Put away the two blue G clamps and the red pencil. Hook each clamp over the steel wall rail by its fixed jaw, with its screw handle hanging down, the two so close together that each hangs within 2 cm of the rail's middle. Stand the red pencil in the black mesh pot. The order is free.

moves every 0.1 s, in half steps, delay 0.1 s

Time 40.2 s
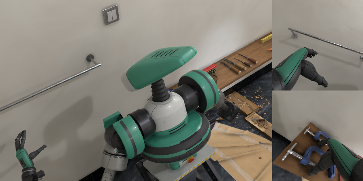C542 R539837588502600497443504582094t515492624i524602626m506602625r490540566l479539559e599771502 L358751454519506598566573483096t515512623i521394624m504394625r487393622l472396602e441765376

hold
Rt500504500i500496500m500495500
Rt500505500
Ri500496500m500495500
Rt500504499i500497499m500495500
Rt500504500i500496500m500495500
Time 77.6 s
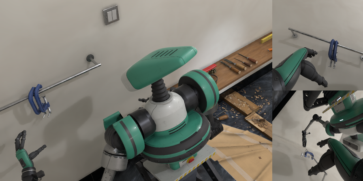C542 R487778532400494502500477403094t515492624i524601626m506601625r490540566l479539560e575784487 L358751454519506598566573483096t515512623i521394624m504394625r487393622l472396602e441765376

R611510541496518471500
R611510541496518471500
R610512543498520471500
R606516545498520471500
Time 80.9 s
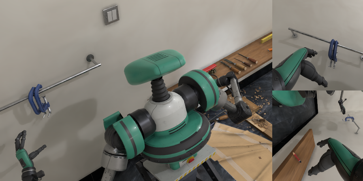C542 R582809586457567561418500442094t515492624i524601626m506601625r490540566l479539560e609764493 L358751454519506598566573483096t515512623i521394624m504394625r487393622l472396602e441765376

hold
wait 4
Rt500499500i498501500m499488499
Rt500498500i495503499m498466490
Rt500496499i493504498m499449468
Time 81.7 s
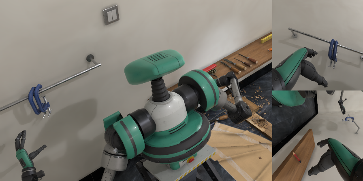C542 R582809586457567561418500442093t515492624i523601626m506599625r490540566l479539560e609764493 L358751454519506598566573483096t515512623i521394624m504394625r487393622l472396602e441765376

Ri493504498m501456455
Rm502477460
hold
Ri500502499
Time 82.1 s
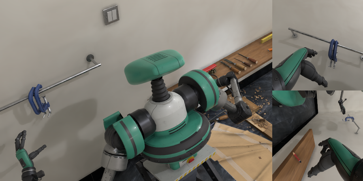C542 R582809586457567561418500442071t515488623i515604624m506544578r490540566l479539560e609764493 L358751454519506598566573483096t515512623i521394624m504394625r487393622l472396602e441765376

hold
R499502502t500504501i500496501
R496510505t500509501i500492500
R494520510t500512501i500490500
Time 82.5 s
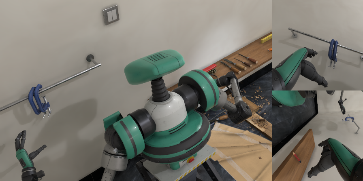C542 R582809586457567561418499442068t515489623i515601625m507544574r490540566l479539560e609764493 L358751454519506598566573483096t515512623i521394624m504394625r487393622l472396602e441765376

R492528514501502498500t500512499
R491534518t500511494i500491491
R490538520t500511488i500488484
R490540520t501512484i501489483
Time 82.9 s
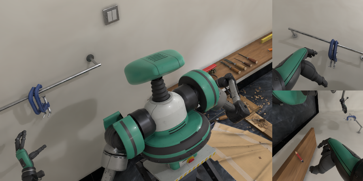C542 R581815589458567561418500443047t515504623i515588624m507544574r490540566l479539560e607766496 L358751454519506598566573483096t515512623i521394624m504394625r487393622l472396602e441765376

R490540520t501510487i501491489
R490538520t501512493i501490497
R490538520t501510497i501495499
R491536518t500505499i500495500
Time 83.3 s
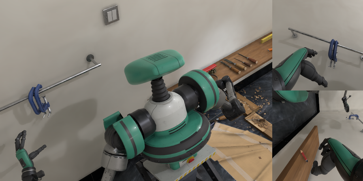C542 R579823593458567561418500443026t516518607i516574608m507544574r490540566l479539560e604767502 L358751454519506598566573483096t515512623i521394624m504394625r487393622l472396602e441765376

R492532516i500497500
R493526512500502500500i500497500
R495518509
R496512505
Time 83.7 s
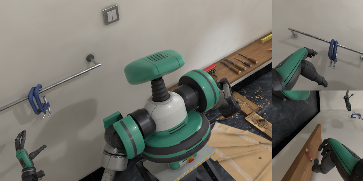C542 R577830596458567561418500443018t517523606i517569608m507544574r490540566l479539560e600768508 L358751454519506598566573483096t515512623i521394624m504394625r487393622l472396602e441765376

R499506504t501504499i501495498m500500498r500500499l500501499
Rt501503500i500499500m500499500r499500500
Rt501504499i501497499m500500499r500500499l500500499
Rt500501501i500502501m500500501r500500501l500500501
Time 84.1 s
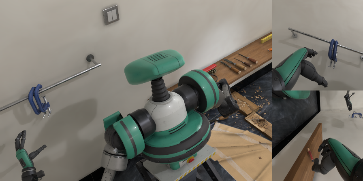C542 R577832597458567561417500444014t517526606i518566607m507543574r490540566l479540559e599769509 L358751454519506598566573483096t515512623i521394624m504394625r487393622l472396602e441765376

R501500498
R501506498t500499501i499502501
R501510498
R500512500
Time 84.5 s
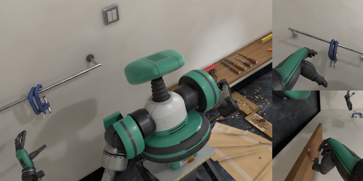C542 R577833597458567561417500444014t517527607i517567608m507544574r490540566l479539560e599769509 L358751454519506598566573483096t515512623i521394624m504394625r487393622l472396602e441765376

R500512500
R498512499
R499512497
R500510500
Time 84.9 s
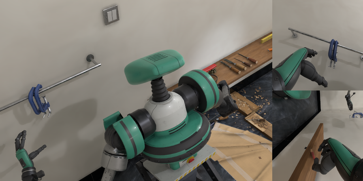C542 R577835597458567561417500444014t517526607i517567608m507544574r490540567l479539560e598769510 L358751454519506598566573483096t515512623i521394624m504394625r487393622l472396602e441765376

R502510501
R502510501
R500512500
R500512500
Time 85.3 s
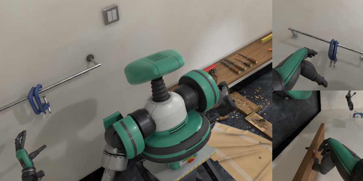C542 R577838597458567561417500444014t517526607i517567608m507544574r490540567l479539560e597769511 L358751454519506598566573483096t515512623i521394624m504394625r487393622l472396602e441765376

R500510500
R502510501501500498500
R501510503e487508506
R501510503e480512507
